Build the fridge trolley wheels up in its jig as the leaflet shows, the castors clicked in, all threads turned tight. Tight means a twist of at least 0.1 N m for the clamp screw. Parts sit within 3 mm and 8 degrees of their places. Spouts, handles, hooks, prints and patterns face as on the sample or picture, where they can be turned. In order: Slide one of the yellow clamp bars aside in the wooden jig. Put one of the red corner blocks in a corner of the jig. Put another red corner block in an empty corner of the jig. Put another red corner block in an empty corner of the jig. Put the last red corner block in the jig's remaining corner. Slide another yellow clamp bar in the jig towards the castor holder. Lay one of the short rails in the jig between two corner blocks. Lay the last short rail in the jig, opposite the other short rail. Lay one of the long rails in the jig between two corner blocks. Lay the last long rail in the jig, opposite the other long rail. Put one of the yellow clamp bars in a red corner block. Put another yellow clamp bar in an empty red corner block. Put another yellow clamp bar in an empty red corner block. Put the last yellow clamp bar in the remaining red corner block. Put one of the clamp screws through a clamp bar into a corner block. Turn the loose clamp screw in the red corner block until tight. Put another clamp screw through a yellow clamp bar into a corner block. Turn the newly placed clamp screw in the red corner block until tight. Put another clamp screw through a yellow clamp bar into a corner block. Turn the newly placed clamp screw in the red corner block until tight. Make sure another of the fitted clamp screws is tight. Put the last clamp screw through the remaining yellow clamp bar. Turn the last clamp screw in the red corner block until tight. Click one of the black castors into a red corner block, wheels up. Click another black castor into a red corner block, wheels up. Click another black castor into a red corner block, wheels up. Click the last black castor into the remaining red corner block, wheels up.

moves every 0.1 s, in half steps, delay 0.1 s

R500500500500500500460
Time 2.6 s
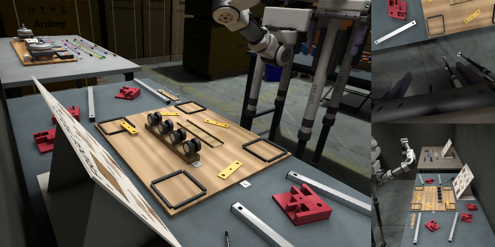C527 R601528425500600499438501579110e534505476

R490502502500502500460
R476508503500508500460
R448516505502516500500
R420526507502526500460
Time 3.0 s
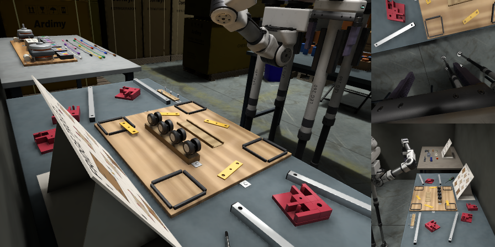C527 R595530426500600500443500582083e531507479

R397532508500532500460
R386536510500534500468
R384538510500536502500
R383538509500538502500e472504588
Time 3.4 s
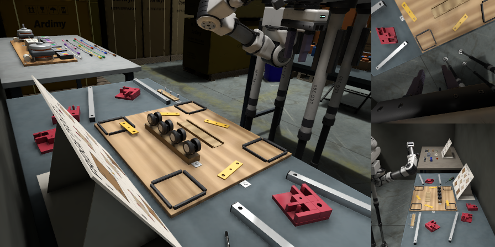C527 R572538427500600500465500594038e520514493

R383536509500538500500e480496588
R382534511500536500500e481510574
R381536509500536500500
R383538509500536502500
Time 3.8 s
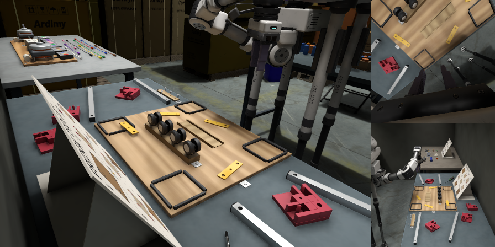C527 R546545429501600500492500600038e516516509

R383538509500536502500
R383536509500536500500
R381536509500538500500
R381536509498538502500
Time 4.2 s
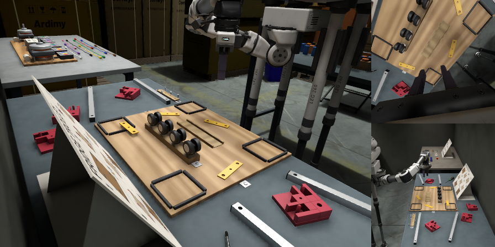C527 R521553431501600501520499598038e514521517

R383538509498536502500
R383538509500536502500
R383538509500536502500
R383540507498536502500
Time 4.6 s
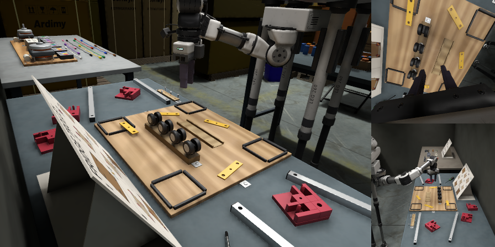C527 R496562433500600501545499589038e512525519

R385544506498536502500
R387548506500536500500
R391556505500534500500
R395564506498532502500
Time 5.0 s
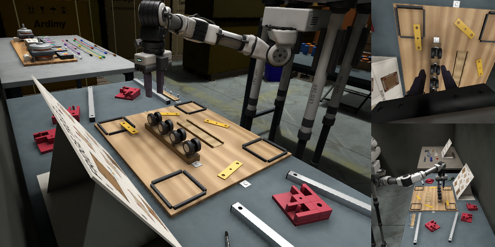C527 R472572435501600500567499574038e511530514

R409576505498528502500
R427584501500522502500
R453578498500514502500
R477558497
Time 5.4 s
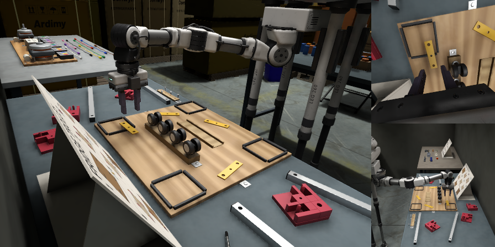C527 R456589436501600501579499562038e511539507

R493532497498502502500
hold
R502502498
hold
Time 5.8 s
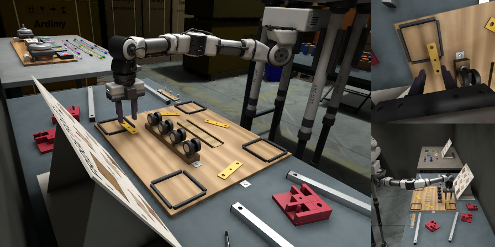C527 R455593436500600500579500561038e511541507

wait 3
R500514510
R498528521500498500500
R499536523
R499534515500498502500
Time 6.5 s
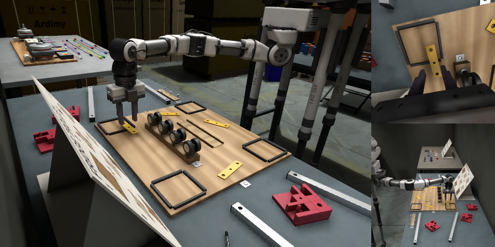C527 R455597438500600500579500562038e510543511

R499528506
R500518502
R500510500
R500504500
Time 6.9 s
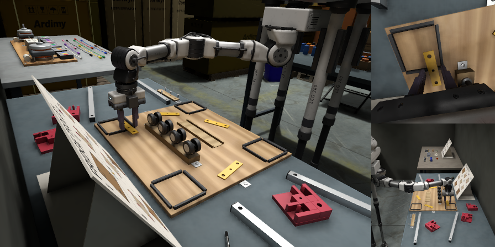C527 R455602440499600500578501562038e510545512

hold
R502500500500500498462
hold
hold
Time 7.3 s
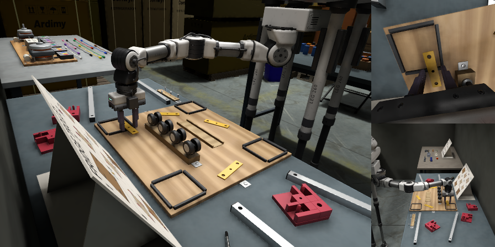C527 R455602440500600500578500562038e510545512

hold
hold
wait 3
R503486493
R509474484
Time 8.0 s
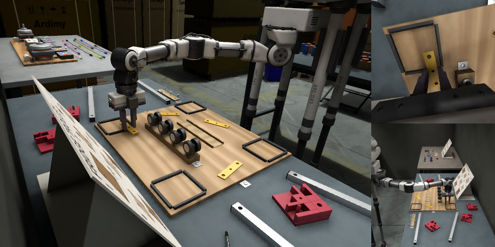C527 R455602440500600500578500562024e510545511

R527482455500502502500
R541498434
R537514441500502500500
R521520465
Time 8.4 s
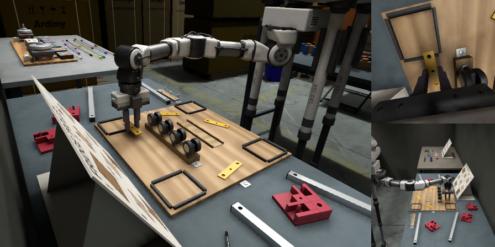C527 R461600429499600500579501561024e511544505

R509518486
R503512495
R502508500
R500508502
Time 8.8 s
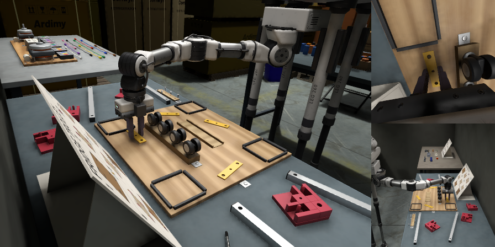C527 R463603427499600500579501561024e511546504

R500506502
R500504500
hold
hold
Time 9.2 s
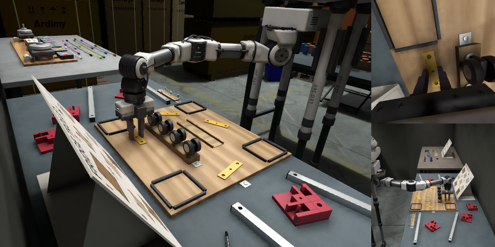C527 R463605427499600500579500561024e511546504

R500500500500500500512
R500496500500500500540
R500482500500500500540
R500462500500500500540
R500430500500500500540
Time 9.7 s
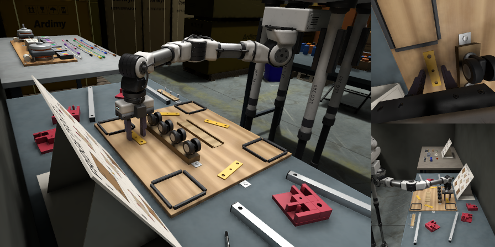C527 R463602427499600500579500561053e511544504

R498400500500502500540
R497384507500502500540
R496388519502504500529
R487428556502514500500
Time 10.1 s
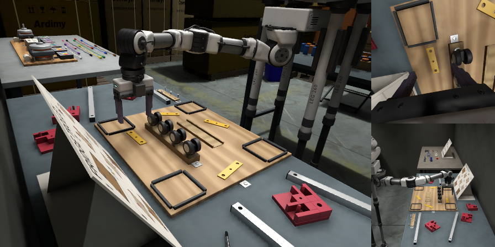C527 R463581428499600500580501560101e512533503

R477472595500524500500
R472506618500530500500
R474518618500530500500
R474524618500530500500
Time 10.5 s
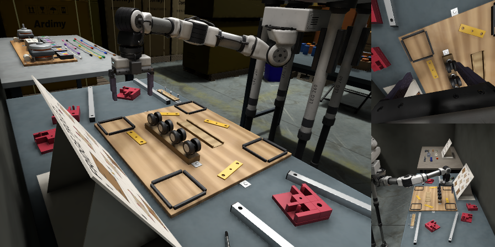C527 R458575448499600500589501545108e511531522

R472524618500528498500
R472524618500528498500
R474524618500530500500e513518579
R474524618500530500500
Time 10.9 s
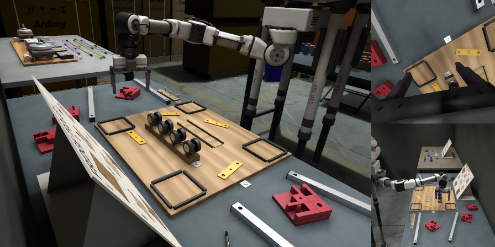C527 R452581473499600500597501525108e513534541

R472524618500530500500
R472524618502530500500
R472524618502528500500
R472524618500528500500
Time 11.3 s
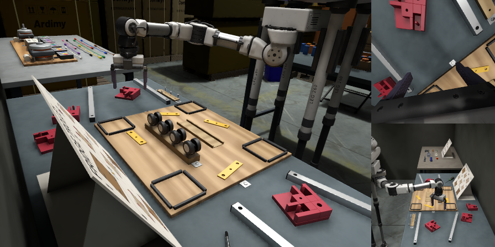C527 R446586498500600500600500503108e517537555

R474524618500530500500
R475522614500528500500
R475520603500526500500
R482516578500520500500
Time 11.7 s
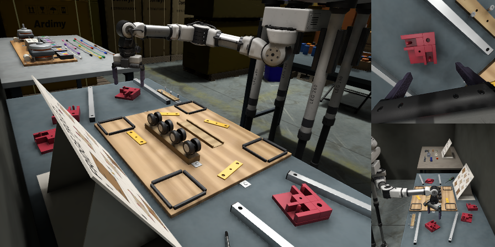C527 R440591523500600500598500482108e521540564

R488510548502512500500
R494504522
hold
R500500502500500502500
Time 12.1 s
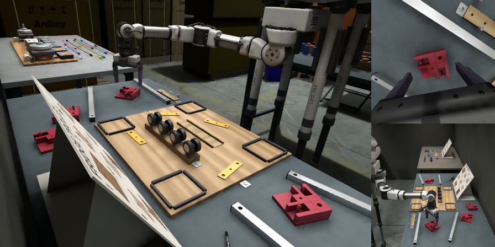C527 R438592532500600501597500474108e522540565

hold
hold
hold
hold
R498514500
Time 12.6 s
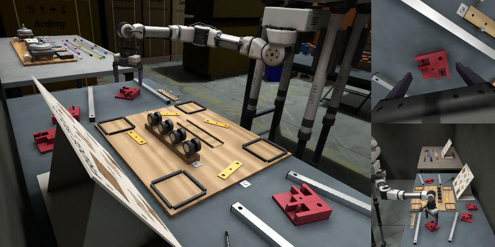C527 R438592532499600501597501474108e522540565

R496530501
R496542501
R498542500
R500538502
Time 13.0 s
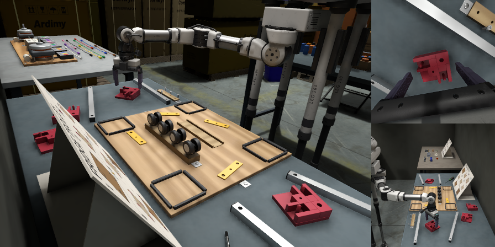C527 R437599532499600501597501474108e522544565

R500530502
R500518500
hold
hold
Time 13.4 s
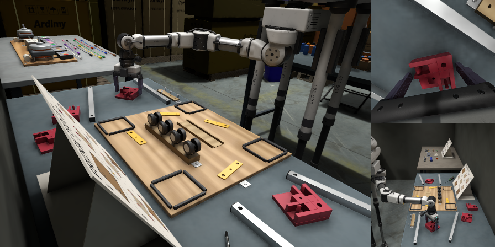C527 R437604532499600501597501474108e522546565

R500498500500500500460
R500500500500500500460
R500500500500500500460
hold
R500500500500500500460
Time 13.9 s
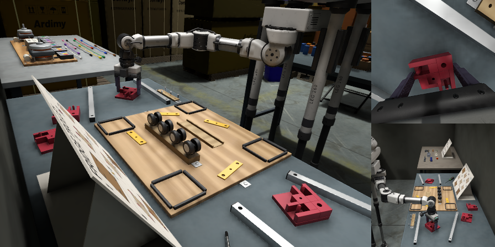C527 R437604532499600501597501474090e522546565

R500500500500500500490
R500500500500500500490
R500500500500500500490
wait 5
R500484500
R505466497500498500500
R525444484500490500500
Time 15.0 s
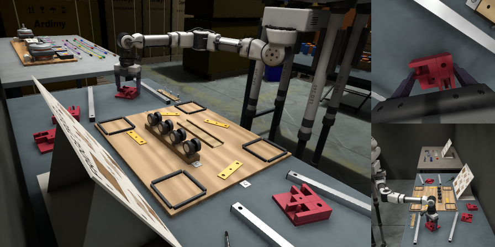C527 R437601532499600501597501475089e522544566

R549434471500480500500
R574442456500470498500
R593462445500464498500
R602480440500460498500e533496542
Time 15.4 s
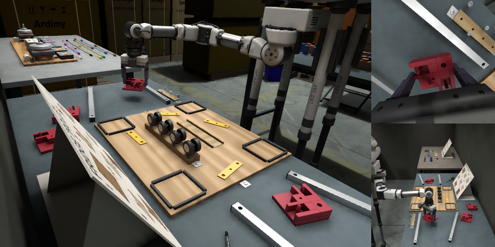C527 R452590524499600501600501495089e527538573

R605490437500458498500e528504535
R605500437500456498500
R605504437500456498500
R605506437500458498500
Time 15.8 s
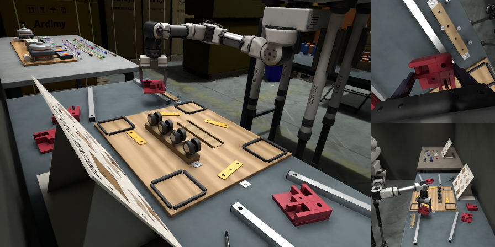C527 R474589511499600501597501526089e532539579

R603508437500458498500
R598512440500460498500
R589516446498464498500
R563518462498474498500
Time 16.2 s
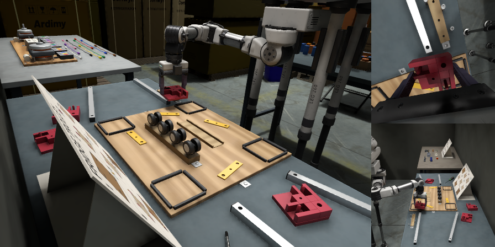C527 R494591498498600501585501552089e533539580

R536518478500486498500
R516512490500494498500
hold
hold
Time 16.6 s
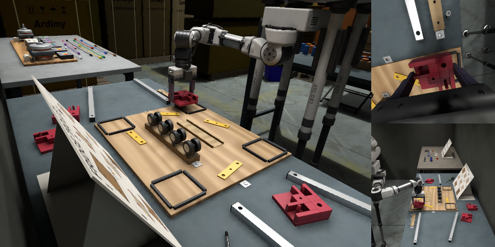C527 R499594496499600500582500558089e532541580

hold
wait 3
R518500500
R535502501
R541510501
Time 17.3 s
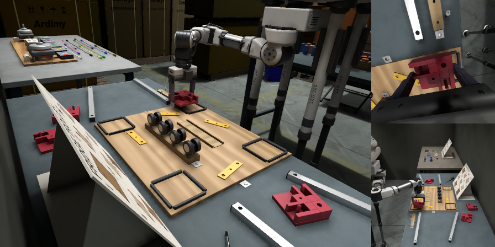C527 R502594496499600500582501558089e533541581

R535516501
R520518500
R506512501
R502508502
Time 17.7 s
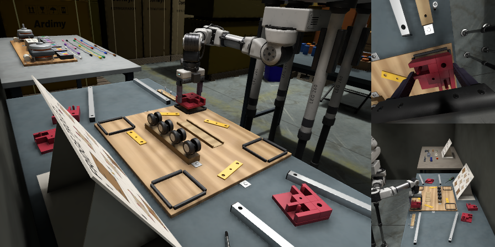C527 R507597496499600500582501558089e535542582

R500508500
R500510500
R500512500
R500514500
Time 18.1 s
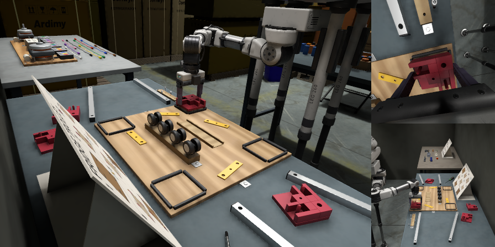C527 R507599496499600500582500558089e535543582

R500514500
hold
hold
R500502500
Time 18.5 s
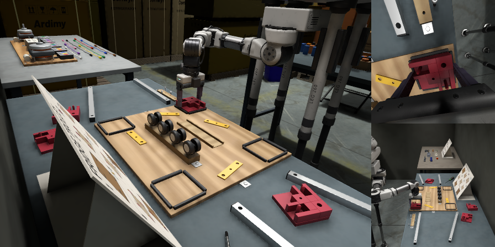C527 R507601496499600500582501558089e535544582

hold
R500502500500500500513
hold
hold
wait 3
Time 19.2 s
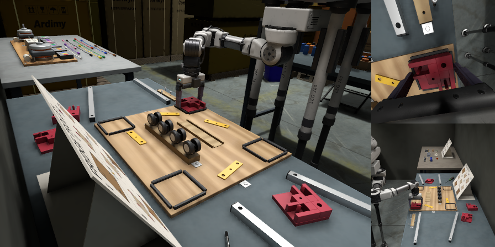C527 R507602496499600500582501558102e535544582

R500498500
R500484500
R496468499500500500506
R472456496
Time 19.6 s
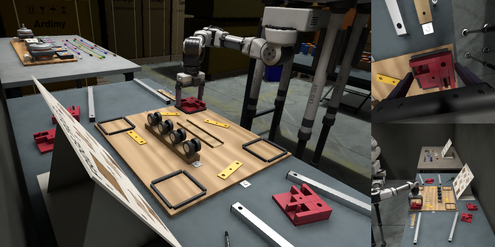C527 R507598496499600500582501558102e535542582

R443454494500502500500
R410464491500506500500
R385476488500508500500
R378488485500508500500
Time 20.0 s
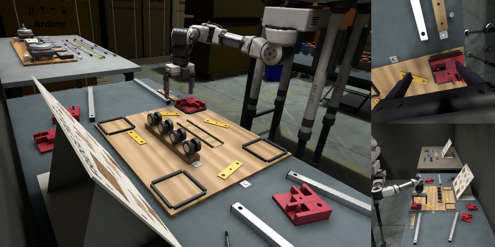C527 R490590494499600500584501555108e529538575

R384496486500506500500
R412498490500504502500
R443500494500504502500
R471500498
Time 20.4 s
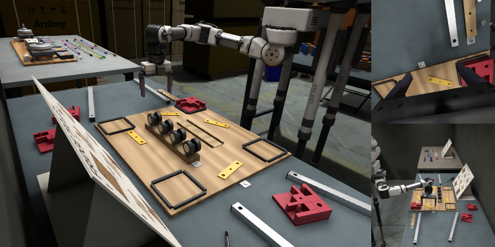C527 R471589491500600500586500552108e522538566

hold
hold
hold
B503499502
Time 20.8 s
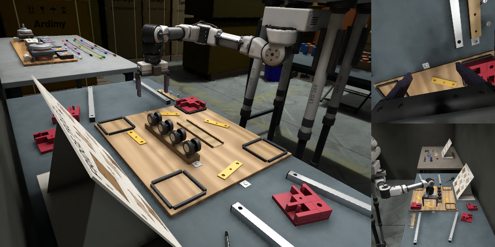C527 R470589491499600500586501551108e522538565

B511495507
B524490514
B537485521
B547481526
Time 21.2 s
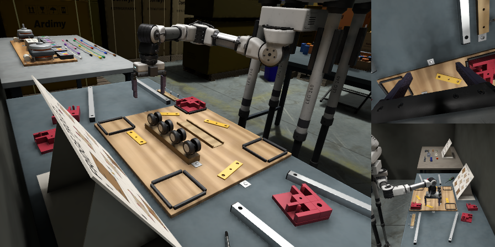C527 R463589482499600500584501555108e513538558

B554478531
B558476533
B559476534
B556478533
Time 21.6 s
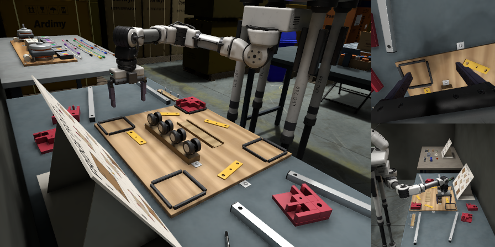C527 R446590457499600500578501562108e488538538

B551480530
B543482525
B533486519
B521491512
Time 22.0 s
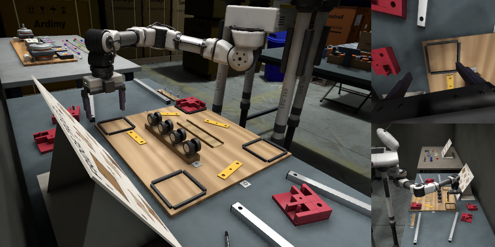C527 R434590436499600500573500568108e470538520

B509497505
hold
hold
hold
